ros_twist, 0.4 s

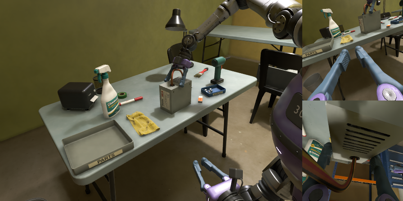R 411 -507 147, 46 37 -81, -60 80 3, 85. L 421 -34 69, 26 -96 3, -96 -26 0, 14. Camera 582 389 548, -5 -88 -48, -99 9 -7

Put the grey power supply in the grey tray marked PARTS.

right_twist: {linear: {x: 0.000, y: 0.000, z: 0.000}, angular: {x: 0.00, y: 0.00, z: 0.00}}
right_gripper: {position: 0.077}
left_twist: {linear: {x: 0.000, y: 0.000, z: 0.000}, angular: {x: 0.00, y: 0.00, z: 0.00}}
left_gripper: {position: 0.014}
